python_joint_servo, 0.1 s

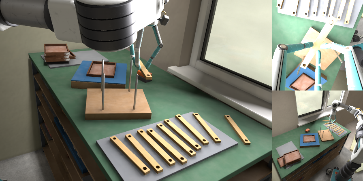R joints 101 87 -84 97 -88 104 57, 424 -498 1013, 0 0 -100, -68 74 0, 19, tips 0 -20 199, 10 9 198, -11 9 198. Torso joints 325. Base. Camera -258 -841 1290, 80 41 -44, 49 -87 8
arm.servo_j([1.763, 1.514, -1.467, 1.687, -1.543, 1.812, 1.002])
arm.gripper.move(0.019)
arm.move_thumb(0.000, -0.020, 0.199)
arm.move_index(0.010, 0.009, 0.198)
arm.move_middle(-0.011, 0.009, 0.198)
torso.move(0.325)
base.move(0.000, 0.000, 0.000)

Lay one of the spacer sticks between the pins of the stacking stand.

arm.servo_j([1.766, 1.367, -1.493, 1.587, -1.548, 1.781, 1.105])
arm.gripper.move(0.004)
arm.move_thumb(0.000, -0.013, 0.197)
arm.move_index(0.007, 0.004, 0.197)
arm.move_middle(-0.008, 0.004, 0.197)
torso.move(0.326)
